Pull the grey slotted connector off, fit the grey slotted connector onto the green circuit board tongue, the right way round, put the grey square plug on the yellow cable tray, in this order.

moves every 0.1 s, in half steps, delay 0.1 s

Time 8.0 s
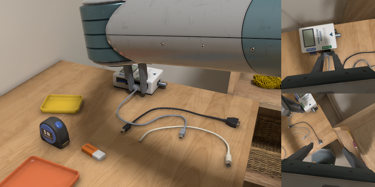C530 R571562440500600500590500544128e656489448 L498615458510597522592499460032e492533360

hold
L511496518
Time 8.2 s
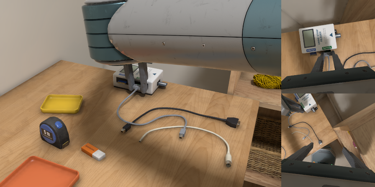C530 R572562440500600500590500544128e656489448 L498615458510597521592499460032e492533360

hold
L509496518
L508496512
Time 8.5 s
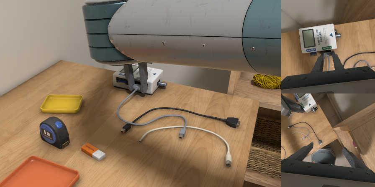C530 R572562440500600500590500544128e656489448 L498615458510597521592499460032e493533361

L505496505
L500496498e490496488
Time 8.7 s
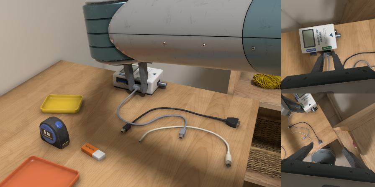C530 R572562440500600500590500544128e657489448 L498615458510597521592499460032e492533360

L501496496
L501496496
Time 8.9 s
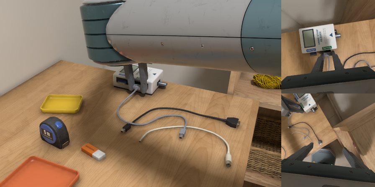C530 R572562441500600500590500544128e657489448 L498615458510597522592499460032e491533360

R502498498
R503498496 L501496496
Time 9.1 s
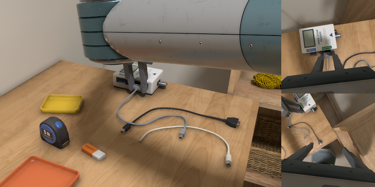C530 R572562441500600500590500544128e657489448 L498615458511597523591500460032e490532359

R503498496 L499496494
L499496494
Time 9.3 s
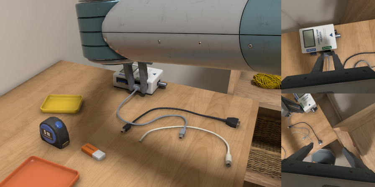C530 R572562441500600500590500544128e657489448 L498615458511597524591500460032e490532358

L502496498
hold
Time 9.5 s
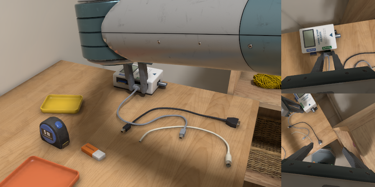C530 R572562441500600500590500544128e657489448 L498615458511597524591500460032e490532358

hold
L502496498
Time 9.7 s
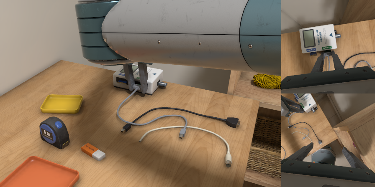C530 R572562440500600500590500544128e656489448 L498615458511597524592500460032e490532358

L502496498500500500512
hold
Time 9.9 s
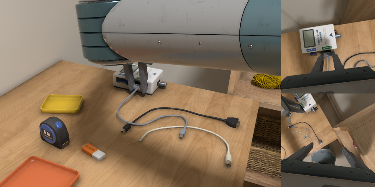C530 R572562440500600500590500544128e656489448 L498615458511597524592500460032e490532358

hold
hold
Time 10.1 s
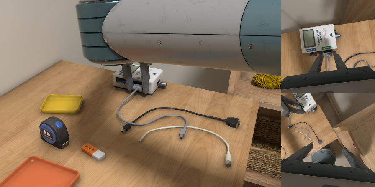C530 R572562440500600500590500544128e657489448 L498615458511597524592500460044e490532358

L502496498
L501472492
L501440482500500502500
